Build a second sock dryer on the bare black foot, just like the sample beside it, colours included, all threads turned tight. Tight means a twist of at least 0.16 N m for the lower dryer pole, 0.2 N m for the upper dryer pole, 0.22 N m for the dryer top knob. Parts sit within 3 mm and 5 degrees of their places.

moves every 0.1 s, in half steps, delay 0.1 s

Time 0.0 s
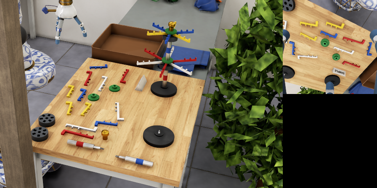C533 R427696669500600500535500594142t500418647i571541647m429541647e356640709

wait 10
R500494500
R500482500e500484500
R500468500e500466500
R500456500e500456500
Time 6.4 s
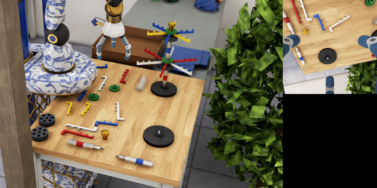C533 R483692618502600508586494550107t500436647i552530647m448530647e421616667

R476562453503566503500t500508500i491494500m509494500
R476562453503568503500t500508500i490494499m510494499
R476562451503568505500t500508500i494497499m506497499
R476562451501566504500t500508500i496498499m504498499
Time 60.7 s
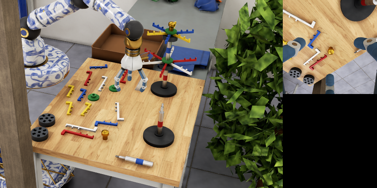C533 R503720606500600500507500400093t500445646i547527646m453527647e446651664

R411522504509514498500
R400530506509518498500
R396536507509520498500
R396536507507520497500
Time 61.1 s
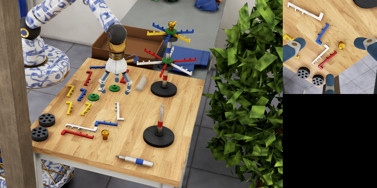C533 R486725607502600506497506400093t500445646i548527646m453527647e438640667

R396538507505522497500
R393542508502526499500e466472506
R393542508500526500500e472478506
R396544507500526502500
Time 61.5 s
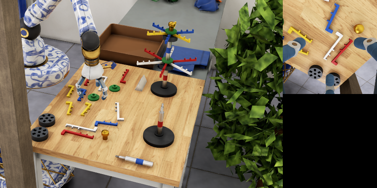C533 R463734608507599509480510402093t500445646i548527646m453527647e429632668

R396546507497528503500
R398546507497528503500
R400548508497528505500
R400550506496528507500
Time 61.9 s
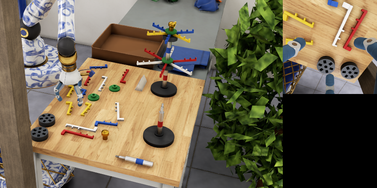C533 R440744609508600506460508409093t500445646i548527646m453527647e423629667

R402554506496530509500
R408556507495528511500
R431554507495520511500
R456546504496512507500
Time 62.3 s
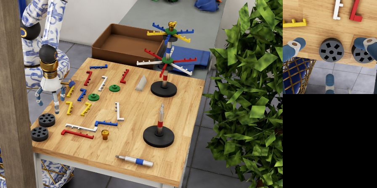C533 R419756610503600501441503419093t500445646i548527646m453527647e422630660

R477526501499506504500
R494508501
hold
hold
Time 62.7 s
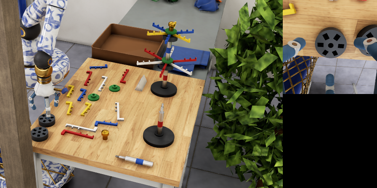C533 R412763611500600500436500423093t500445646i548527646m453527647e423633655

hold
hold
R499526496
R497550493e518532457
R499554496
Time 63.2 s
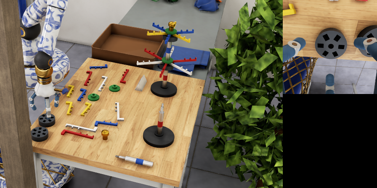C533 R412765611500600500436500423093t500445646i548527646m453527647e424634653

R500542500
R498530501
R500522500
hold
